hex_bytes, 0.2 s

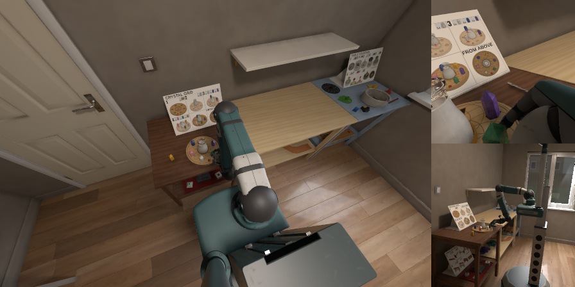R -15 852 497, -68 58 45, 54 -2 84, 9, tips 16 29 124, 15 63 125, 7 44 67. Base. Head -19 56. Camera 1661, 0 83 56, 100 0 0

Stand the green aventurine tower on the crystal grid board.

7CB80681B800800800FFF8008008008077F2808800800800800800800800800
